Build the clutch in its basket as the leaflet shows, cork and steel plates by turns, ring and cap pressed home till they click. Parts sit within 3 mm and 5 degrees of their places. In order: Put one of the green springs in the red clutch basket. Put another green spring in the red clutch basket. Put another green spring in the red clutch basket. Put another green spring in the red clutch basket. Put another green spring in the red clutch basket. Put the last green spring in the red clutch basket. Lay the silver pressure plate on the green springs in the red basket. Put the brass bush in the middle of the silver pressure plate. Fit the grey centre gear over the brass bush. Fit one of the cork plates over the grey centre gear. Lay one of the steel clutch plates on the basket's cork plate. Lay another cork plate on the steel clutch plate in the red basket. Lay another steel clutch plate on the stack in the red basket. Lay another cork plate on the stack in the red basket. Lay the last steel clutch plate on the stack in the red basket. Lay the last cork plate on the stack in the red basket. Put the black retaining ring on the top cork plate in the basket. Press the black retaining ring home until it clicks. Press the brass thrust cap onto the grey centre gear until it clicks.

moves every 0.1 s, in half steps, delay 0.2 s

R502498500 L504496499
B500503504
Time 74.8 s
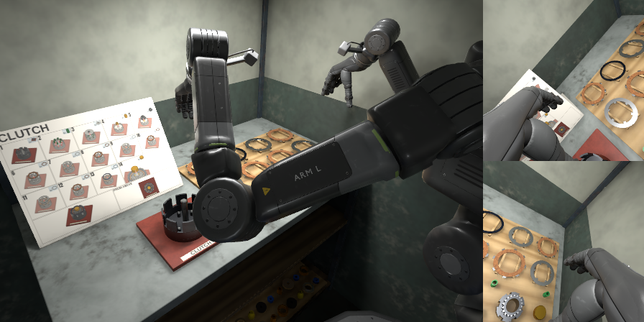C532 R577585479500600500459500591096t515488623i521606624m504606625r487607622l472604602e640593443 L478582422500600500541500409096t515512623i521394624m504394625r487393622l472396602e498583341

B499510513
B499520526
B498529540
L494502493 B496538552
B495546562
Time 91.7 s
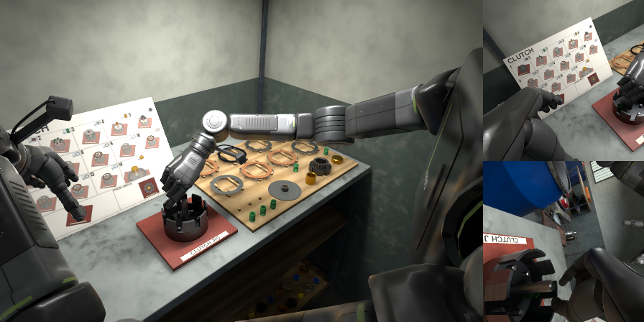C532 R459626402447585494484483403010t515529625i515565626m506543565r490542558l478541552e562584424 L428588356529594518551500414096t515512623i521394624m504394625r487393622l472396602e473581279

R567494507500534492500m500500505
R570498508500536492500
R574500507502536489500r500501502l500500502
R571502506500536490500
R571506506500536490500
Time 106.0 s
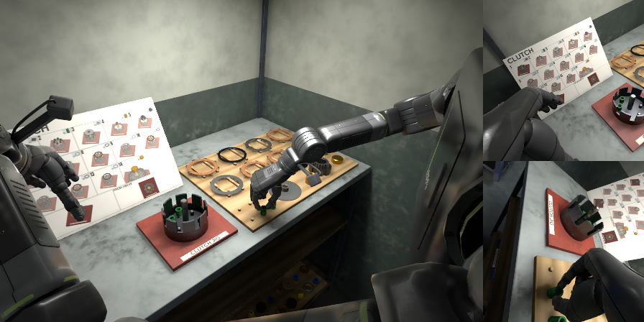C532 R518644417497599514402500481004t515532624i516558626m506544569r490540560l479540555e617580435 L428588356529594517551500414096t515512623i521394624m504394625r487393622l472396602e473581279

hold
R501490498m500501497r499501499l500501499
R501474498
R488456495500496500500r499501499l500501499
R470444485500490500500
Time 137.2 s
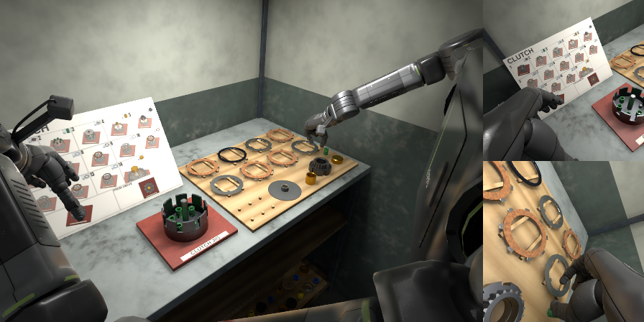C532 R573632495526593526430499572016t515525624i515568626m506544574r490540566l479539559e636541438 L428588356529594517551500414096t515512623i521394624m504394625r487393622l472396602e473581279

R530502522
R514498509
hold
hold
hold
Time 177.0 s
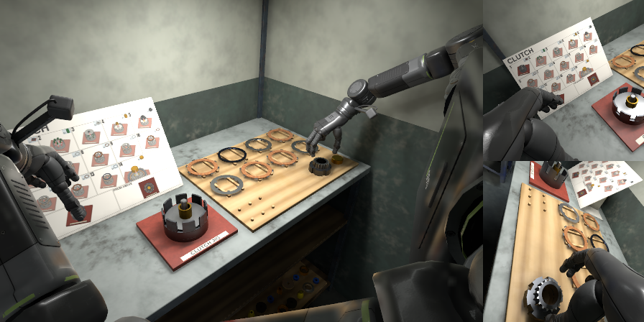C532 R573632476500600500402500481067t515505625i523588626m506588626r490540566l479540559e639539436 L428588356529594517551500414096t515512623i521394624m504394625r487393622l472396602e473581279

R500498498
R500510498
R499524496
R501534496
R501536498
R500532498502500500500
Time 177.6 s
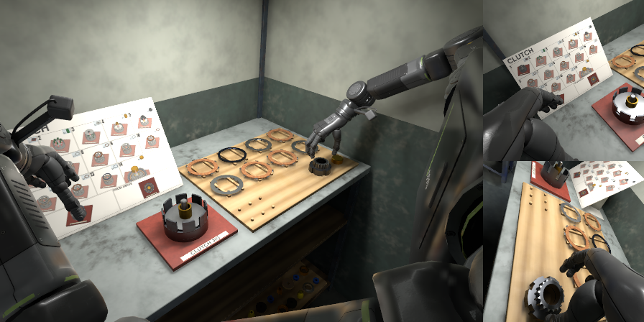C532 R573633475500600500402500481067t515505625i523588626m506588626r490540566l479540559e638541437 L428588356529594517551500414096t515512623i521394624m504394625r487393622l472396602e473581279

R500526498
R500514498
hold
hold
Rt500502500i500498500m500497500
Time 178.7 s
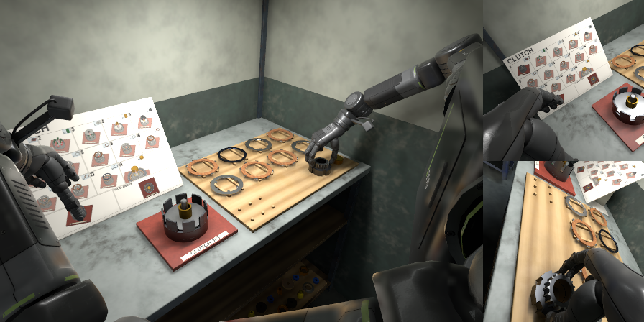C532 R573642475500600500402500480059t515509625i523584626m506583626r490540566l479540559e636545438 L428588356529594517551500414096t515512623i521394624m504394625r487393622l472396602e473581279

Rt500504500i500495500m500500499
Rt500504500i500501500
Rt500504500
Rt500505499i500496499m500496499
Rt501518497i499487498m500489498r500500498l500500498
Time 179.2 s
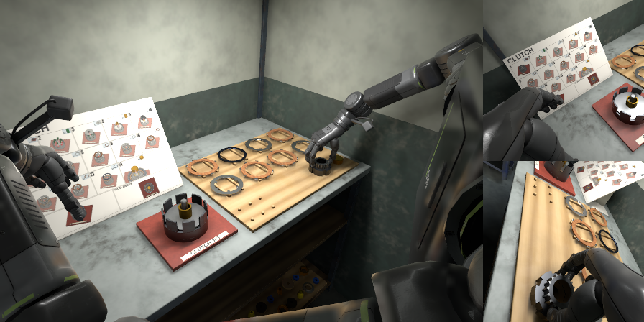C532 R573642475500600500402500480051t515514625i524579626m506580625r490540566l479540559e636545438 L428588356529594517551500414096t515512623i521394624m504394625r487393622l472396602e473581279

Rt502530493i499481497m500483496r500500497
Rt503533491i498480496m500482495l501500497
Rt503535490i498480496m500481495r500500497
R501496498i497481496r500500497l501501498
Rl500500498
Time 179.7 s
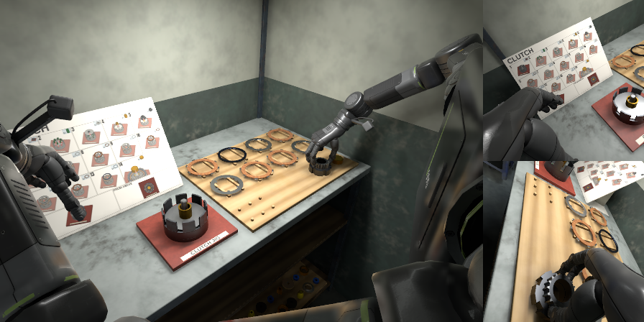C532 R573642476500600500402500481044t515518624i525576625m505577625r490540563l479540557e636545438 L428588357529594517551500414096t515512623i521394624m504394625r487393622l472396602e473581279

Rr500500497l500500498
hold
Rr500501497l500501498
hold
hold
R499494496r500501498l500501498
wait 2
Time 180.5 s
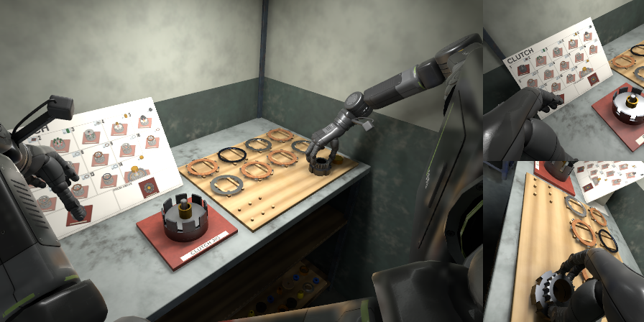C532 R573642475500600500402500481044t515518624i525576625m505577625r490541558l478541553e636545438 L428588357529594517551500414096t515512623i521394624m504394625r487393622l472396602e473581279

hold
R499478496r500502499
R492460494
R471442488
R445436478
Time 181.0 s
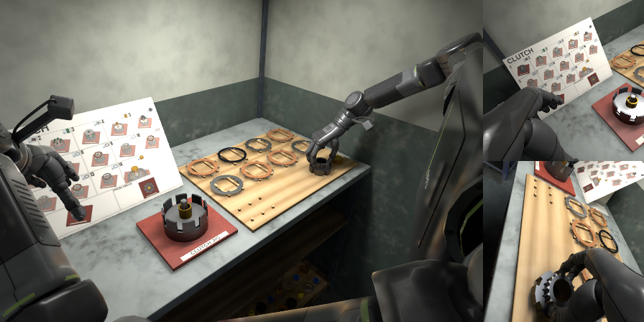C532 R573640475500600500402500480043t515518624i525576625m505576625r490542556l478542551e636545438 L428588357529594517551500414096t515512623i521394624m504394625r487393622l472396602e473581279

R418446466
R400462460
R389474454
R387474455
R390474450e449538518
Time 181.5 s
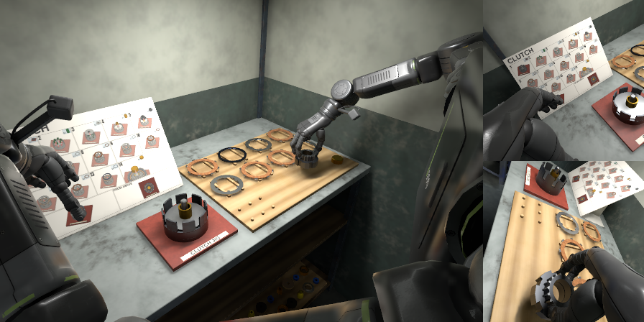C532 R555630469500600500402501480043t515518624i525576625m505576625r490543556l478542551e636544438 L428588356529594517551500414096t515512623i521394624m504394625r487393622l472396602e473581279

R393472445
R397470440t504534489
R400472433
R405472428
R409472419i496480495
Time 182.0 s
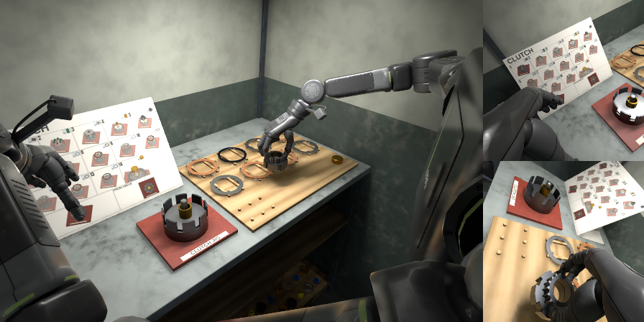C532 R528625456501600500402501480043t515518624i525576625m505576625r490543556l478542551e624554442 L428588357529594517551500414096t515512623i521394624m504394625r487393622l472396602e473581279

R414472413
R420474412
R419474410
R419476408e417520497
R417476411e410518493
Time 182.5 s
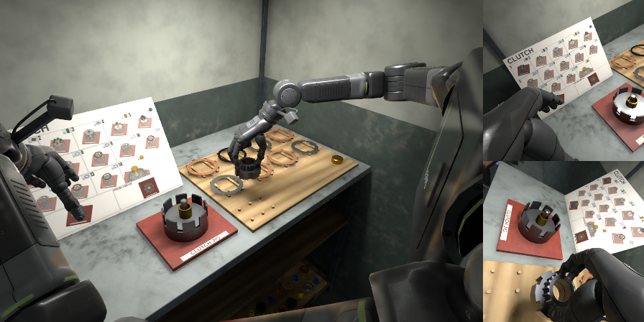C532 R506620436500600500402500480043t516518624i524576625m505576625r490543556l478542551e608561444 L428588357529594517551500414096t515512623i521394624m504394625r487393622l472396602e473581279

R414480413e402520486
R411484418e398522479
R408486423e397518473
R409488427e398514467
R415492436e405510463
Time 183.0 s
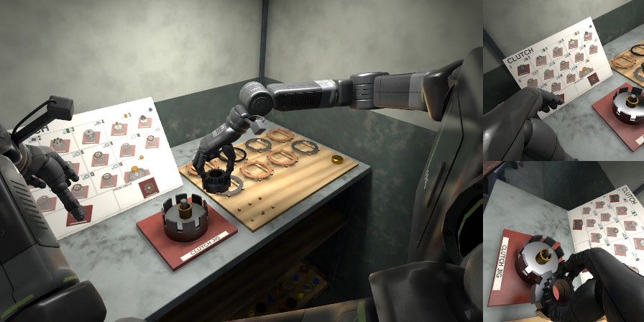C532 R483617415501600500402501480043t516518624i524576625m505576625r490543556l478542551e585567441 L428588357529594517551500414096t515512623i521394624m504394625r487393622l472396602e473581279

R435492450e427506468
R455492467e449502475
R480492484
hold
hold
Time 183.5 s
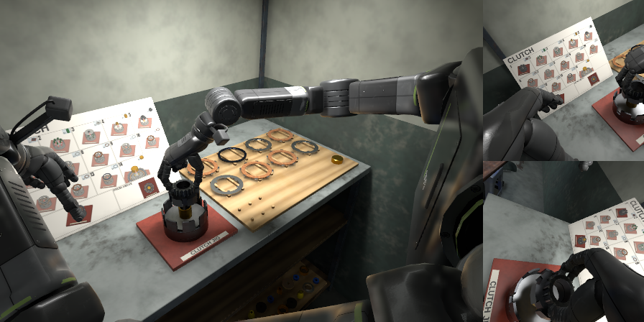C532 R466616403501600500402501480043t516518624i524576625m505576625r490543556l478542551e564569434 L428588356529594517551500414096t515512623i521394624m504394625r487393622l472396602e473581279

hold
hold
hold
R504500499t502534490m502482494
R504510499502498501500
R504522499
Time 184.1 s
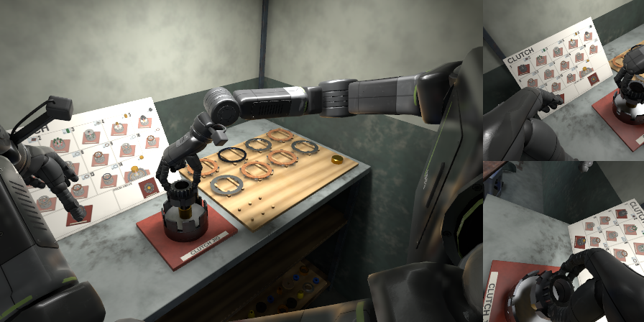C532 R466616402500600500402500480043t516518624i524576625m505576625r490543556l478542551e563569433 L428588356529594517551500414096t515512623i521394624m504394625r487393622l472396602e473581279

R502528500
R502532500
R502532500
R501526498
R501522498
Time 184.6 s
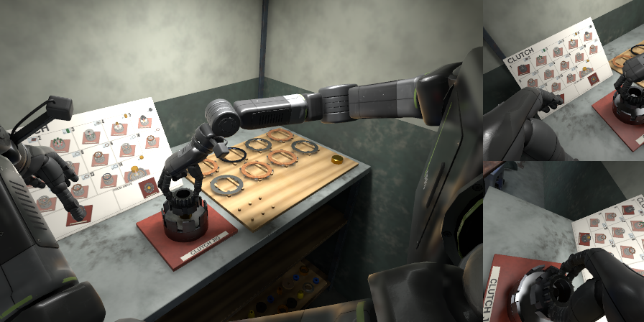C532 R466624403500600501402500480043t515518624i525576625m506576625r490543556l478542551e564572432 L428588356529594517551500414096t515512623i521394624m504394625r487393622l472396602e473581279

R501518498
R502514500
R502506500
hold
R501494498
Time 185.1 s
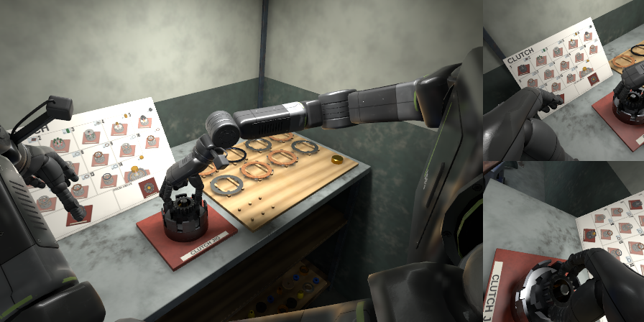C532 R466630403500600501402500480043t515518624i525576625m506576625r490543556l478542551e564575431 L428588356529594517551500414096t515512623i521394624m504394625r487393622l472396602e473581279

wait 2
R502496500t501518496i497490498m501491497
Rt500501500i500499500m500499500
Rt500499500i500501500m500501500
Rt500499500i500501500m500501500
Rt500499500i500502500m500502500
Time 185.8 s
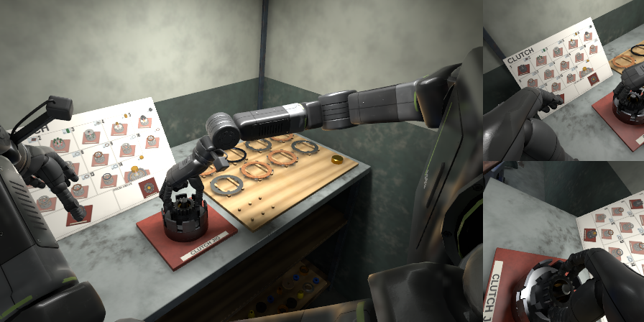C532 R466631403500600501402500480045t515516624i525576625m505577625r490543556l478542551e564576430 L428588356529594517551500414096t515512623i521394624m504394625r487393622l472396602e473581279

Rt500499500i499502500m500502500
Rt500492500i499508500m501508500r500498504l500499503
Rt500490499i498512499m501512499
Rt500493500i499508500m501508500r500498507l501498506
Rt500498500i499501500m500502500l500499504
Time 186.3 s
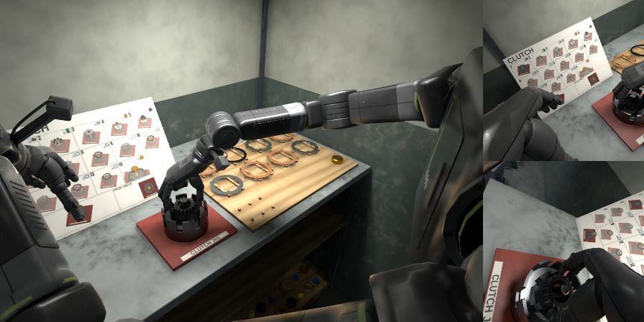C532 R466631403499600501402500480057t515510625i525583626m506583625r490542558l478541552e564576430 L428588356529594517551500414096t515512623i521394624m504394625r487393622l472396602e473581279

R501490498t500501500m500497500l500500503
R501472498t500502500r500500502l500500502
R503456503r500500502
R507448511500504500500r500500502
R512458524500512500500t500506500i500495500m500495500r500500502l501499502
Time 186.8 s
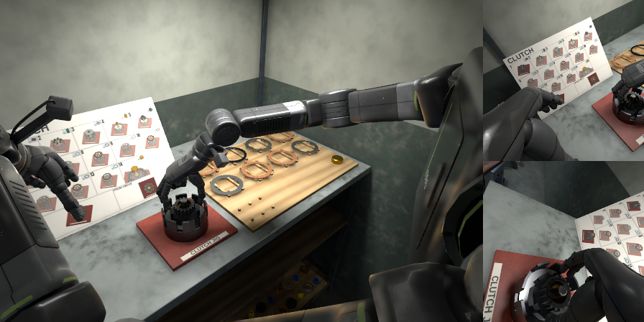C532 R466629403500600501402500480065t515507624i524587625m506587625r490541563l478540557e564575431 L428588356529594517551500414096t515512623i521394624m504394625r487393622l472396602e473581279

R517476545500524500500t500511500i500489500m500489500e521484518
R523492564498532499500t500512500i500488500m500488500e529488520
R528498576498538499500t500511500i500488500m500488500
R529498579500542498500t500510500i500495500m500493500
R531498581500542498500t500504500i500495500m500495500
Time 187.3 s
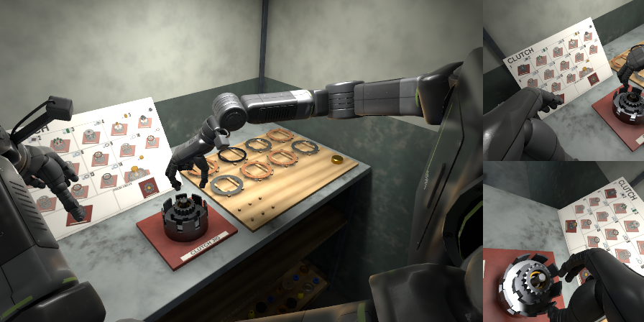C532 R469621411500600501400500494046t515516624i524577625m506577625r490541566l479539560e569571435 L428588356529594518551500414096t515512623i521394624m504394625r487393622l472396602e473581279

R530498583500542498500t500502500i500496500m500496500
R530498583500542498500t500501500i500498500m500499500
R528494582500542498500t501513497i499493498m500494498r500500498l500501498
R524490583500542498500t500502500i500498500m500499500r500499500l500501500
R516480585500542498500t501511497i500493498m500494498r500500498l500500499
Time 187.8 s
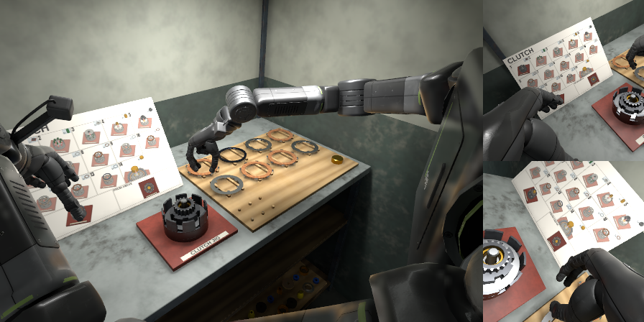C532 R477621434502600499406502533029t515524624i524569625m506568625r490541566l479539560e577570438 L428588356529594518551500414096t515512623i521394624m504394625r487393622l472396602e473581279

R507470589500542498500t499495501i501502501m500502501r500500501l500500501e491478504
R498458587500540498500
R489450585500538498500
R486452571500532500500
R486460553502524500500
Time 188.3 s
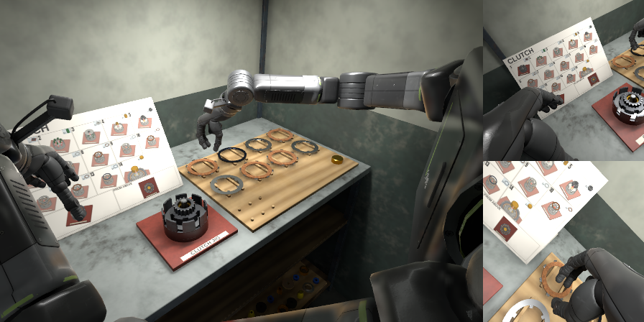C532 R479615456503600497424504564024t515528624i524567625m506567625r490540566l479539559e577566440 L428588356529594517551500414096t515512623i521394624m504394625r487393622l472396602e473581279

R490474529502514500500
R496486511
hold
hold
hold
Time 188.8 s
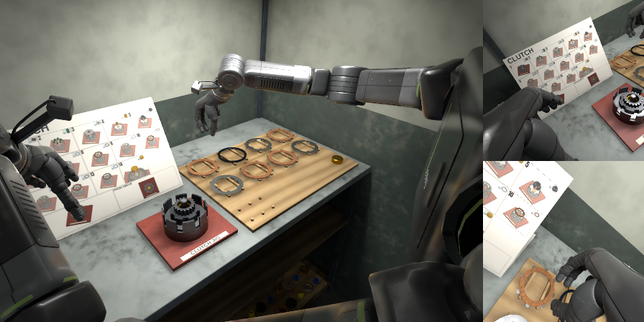C532 R476608466502600497434504575026t515526624i524567625m506567625r490540566l479539560e571563438 L428588356529594517551500414096t515512623i521394624m504394625r487393622l472396602e473581279

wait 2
R501500498 L501502498
R501512498e492532494 L501514498e499516502
R500530498e490562492 L501530498e497536503
R501550498500500498500e489582490 L502548500e495552503
R500556498e489584490 L500556500e496556501
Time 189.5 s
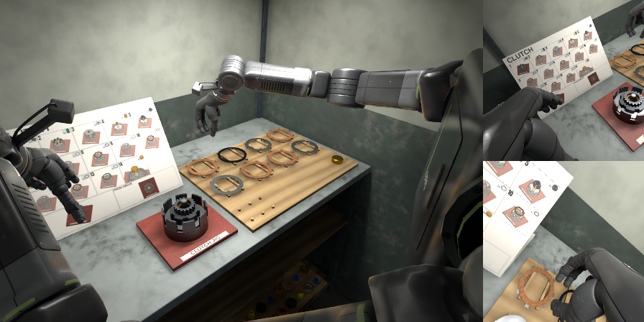C532 R477610466502600497434504575026t515526624i524567625m506567625r490540566l479539560e571564438 L428590356529594517551500414096t515512623i521394624m504394625r487393622l472396602e473582279

R500554498e492578492 L500554498e496554499
R501546498e495568495 L501546498500500500500e494550499
R501540498e494562499 L501540498e492548500
R501540498e494562499 L501540498e490548502
R501540498e492564500 L501540498e490550500
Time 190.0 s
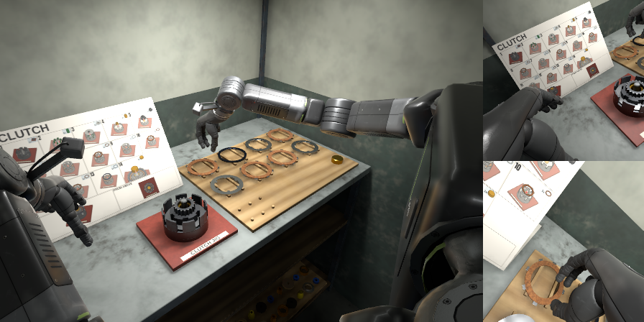C532 R476624466503600497434505575026t515526624i524567625m506567625r490540566l479539560e569584436 L428604356529594517551500414096t515512623i521394624m504394625r487393622l472396602e472596278

R501540498e491566498 L501540498e490550500
R501538498e491566498 L501538498e490548500
R502532500e489566498 L501532498e487546499
R502520500e488562501 L501520498e482542500
R501506498e489544496 L504506499
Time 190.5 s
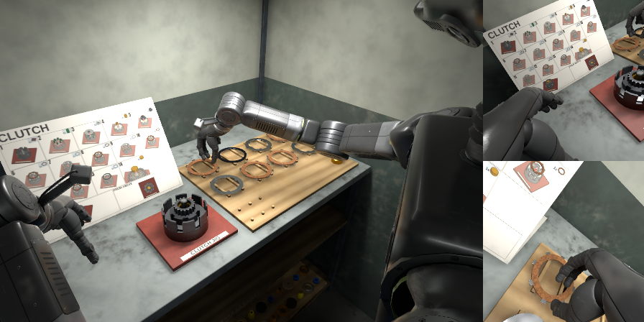C532 R476635466503600497434505575026t515526624i524567625m506567625r490540566l479539560e568601436 L428615356530594517551499414096t515512623i521394624m504394625r487393622l472396602e470609278

Re490520494
R501492498500500502500
hold
R502500500
hold
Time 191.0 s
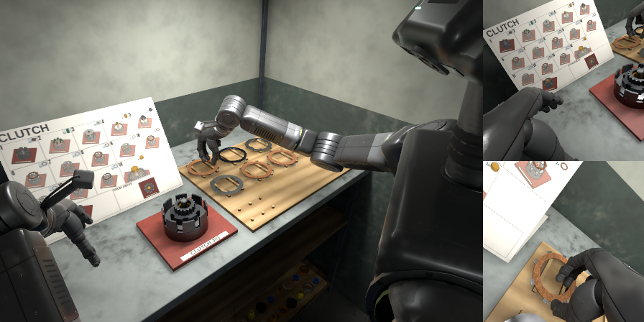C532 R477636466502600497434504575026t515526624i524567625m506567625r490540566l479539560e566610436 L428616356529594517551500414096t515512623i521394624m504394625r487393622l472396602e468614278

R500506498 L500500498
R500522498
R502536500
R502546500
R502544500500502500500
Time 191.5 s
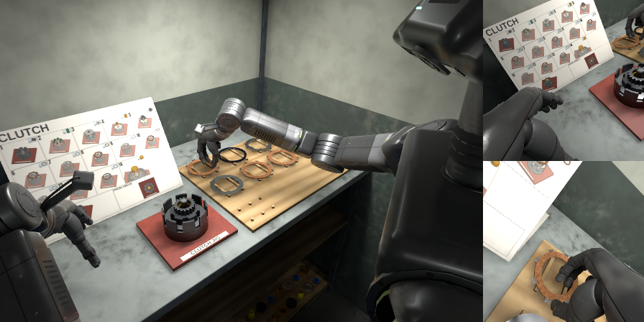C532 R476638466502600497434504575026t515526624i524567625m506567625r490540566l479539560e567610435 L428616356529594517551500414096t515512623i521394624m504394625r487393622l472396602e468614278

R502536500
R501522498
R501510498
hold
R501506498500500498500i500501500
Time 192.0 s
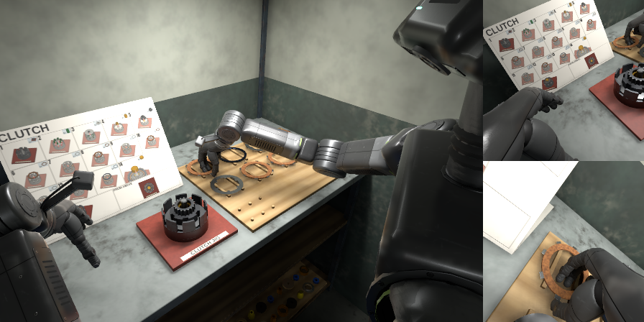C532 R476647466502600497435504576026t515526624i524567625m506567625r490540566l479539560e568614434 L428616356529594517551500414096t515512623i521394624m504394625r487393622l472396602e468614278

Rt500505500i500496500m500496500
hold
Rm500496500
Rt500504500i500495500m500496500
Rt500499500i500495500m501500500
Ri500495500m500501500
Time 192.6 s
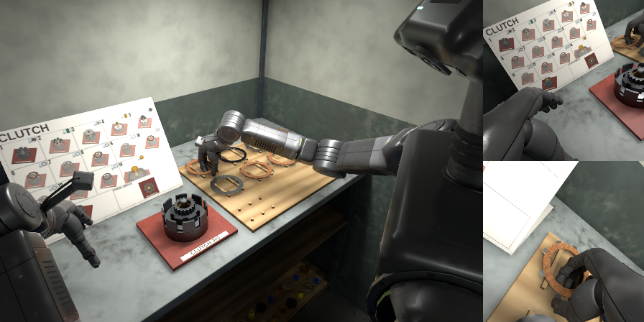C532 R476647466502600497435503576020t515530624i524565625m506564625r490540566l479539560e568614434 L428616356529594517551500414096t515512623i521394624m504394625r487393622l472396602e468614278

Ri500494500m500501500
Rt500502500i499498500m500499500
Rt501508498i499496498m500496499r500500499l500500499
Rt501513497i499494497m500494498r500500497l500500497
R503504497t501514496i499492497m500494497l501500497
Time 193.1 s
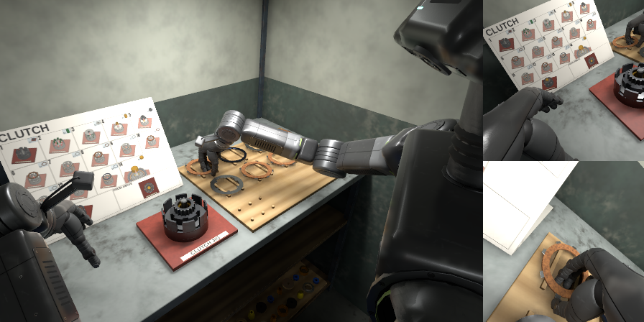C532 R476647466502600497435503576020t515528624i524562626m506564625r490540566l479539560e568614434 L428616356529594517551500414096t515512623i521394624m504394625r487393622l472396602e468614278

R503498497r500500497
R503492497r500500497l501501498
R503482497m499495498l501500498
R501474498r500500497l500500498
R501472498r500500497l500500498
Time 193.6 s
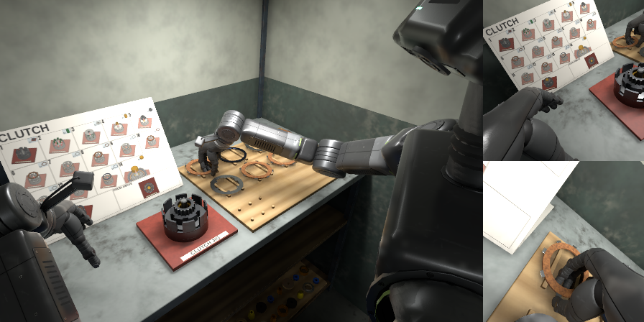C532 R476647466503600497435504576016t515531624i524561625m507562624r490540562l479540556e568614434 L428616356530594517551500414096t515512623i521394624m504394625r487393622l472396602e468614278

R501478498
R502486500r500501497l500501498
hold
hold
Rr499501499l500501499
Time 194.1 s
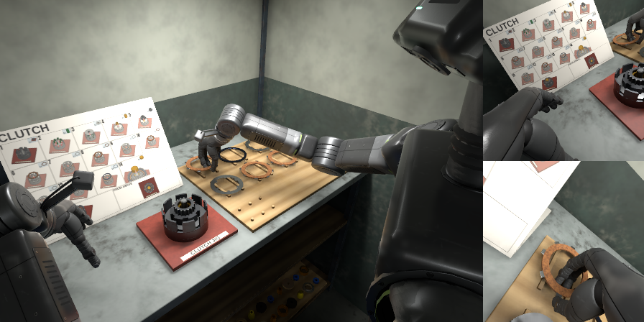C532 R476643466503600497435504576016t515531624i524561625m506562625r491540559l479540553e567612434 L428616356529594517551500414096t515512623i521394624m504394625r487393622l472396602e468614278

R501494498
R501482498
R501466496500498500500r500501499
R505448486502490500500
R512438473501480498500
R517430461499470496500
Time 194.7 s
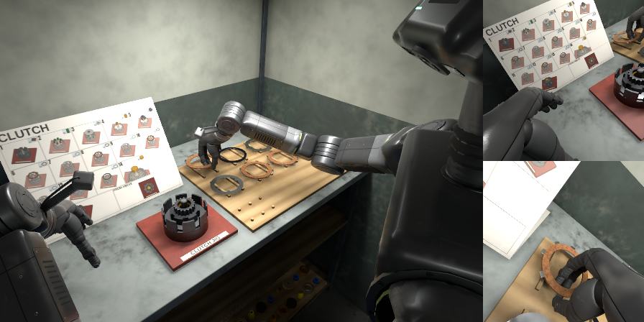C532 R477639466503600496434505575016t514531624i524561625m506562625r490542556l478542552e567611435 L428616356529594517551500414096t515512623i521394624m504394625r487393622l472396602e468614278

R520432452499464494500
R517438449499462494500
R514448445499460494500e503478514
R508458447499460494500e500480508
R505470450499460494500
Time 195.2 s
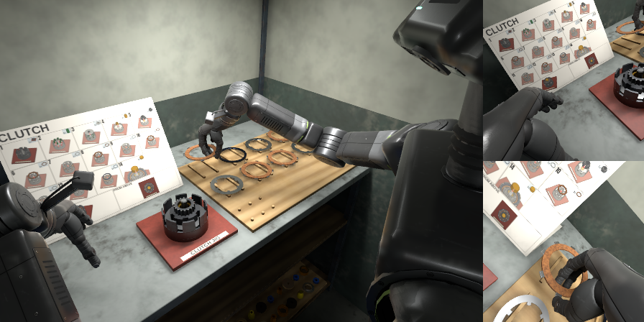C532 R480624456507600498418507557016t514531624i524561625m506562625r490542556l478542551e569607438 L428616356529594517551500414096t515512623i521394624m504394625r487393622l472396602e468614278

R498482449499460494500
R494492448499460494500
R492496448499462496500
R490498451499462496500
R492498448499460494500
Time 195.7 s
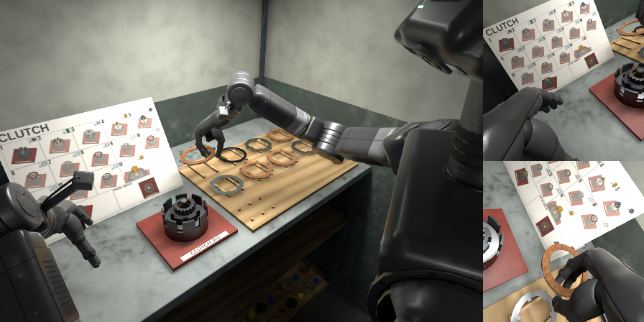C532 R481618444512599501404512525016t514531624i524561625m506562625r490542556l478542551e567603439 L428616356529594517551500414096t515512623i521394624m504394625r487393622l472396602e468614278

R492498450499460494500
R492496450499462496500
R490498451499462496500
R490498449499462494500
R492498448499462494500
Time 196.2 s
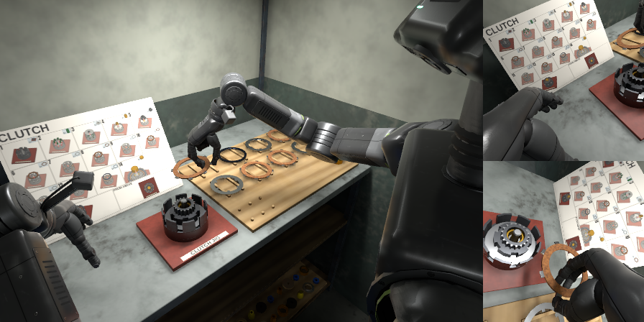C532 R478618432516599505402516492016t514531624i524561625m506562625r490542556l478542551e562603437 L428616356529594517551500414096t515512623i521394624m504394625r487393622l472396602e468614278

R492496450499460496500
R492496450499460496500
R493498452499462496500
R493498452499464494500
R495500460499470496500
